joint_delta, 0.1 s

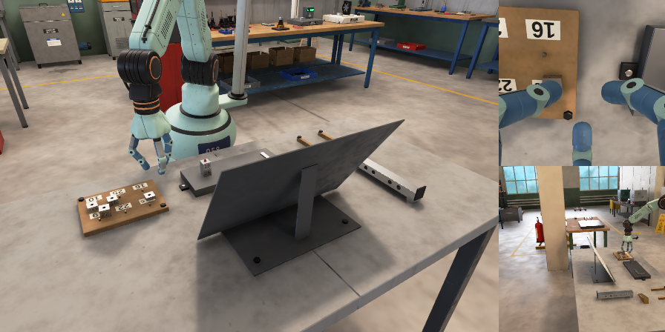R joints 43 22 102 8 51 -106, 345 -329 975, 0 1 -100, 53 85 1, 39, tips 0 -27 146, 23 14 146, -24 14 146. Torso joints 261. Base. Camera 1085 -549 1400, -71 49 -50, 57 82 0

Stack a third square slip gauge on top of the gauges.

R544548431499522459500t500500500i500500500m500500500 B500500500
